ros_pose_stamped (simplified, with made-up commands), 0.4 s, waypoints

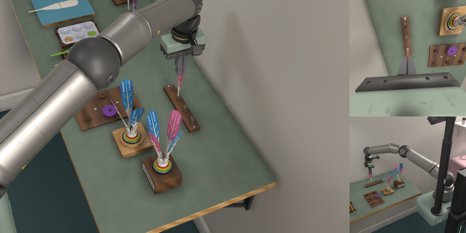R 660 357 964, 0 0 -100, -100 -2 0, 1. Camera 222 -488 1873, 30 58 -76, 92 -40 5
pose: {position: {x: 0.6598, y: 0.3567, z: 0.9636}, orientation: {x: 0.714, y: -0.700, z: -0.002, w: 0.001}}
gripper: {position: 0.0013}

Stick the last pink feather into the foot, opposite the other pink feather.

pose: {position: {x: 0.6599, y: 0.3566, z: 0.9716}, orientation: {x: 0.714, y: -0.701, z: -0.002, w: 0.001}}
gripper: {position: 0.0000}
